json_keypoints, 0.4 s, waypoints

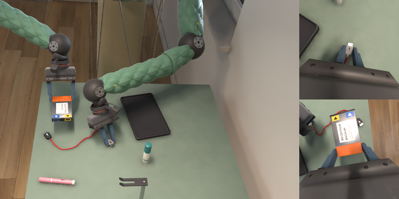R 677 -377 896, 47 -1 -88, -3 -100 0, 75. L 848 -208 815, 46 24 -85, 45 -89 0, 21. Camera 1765 -380 1909, -70 23 -68, 21 97 12
{"right": {"points": [620.2, -375.9, 1002.2, 678.0, -330.0, 896.5, 675.5, -424.5, 896.3]}, "left": {"points": [792.3, -236.4, 917.9, 857.3, -226.2, 815.4, 838.7, -189.7, 815.5]}}

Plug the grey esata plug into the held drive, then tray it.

{"right": {"points": [625.9, -382.8, 1042.2, 680.4, -338.0, 936.4, 684.0, -422.4, 936.2]}, "left": {"points": [789.8, -238.0, 964.9, 852.0, -226.7, 862.5, 845.4, -207.7, 862.5]}}
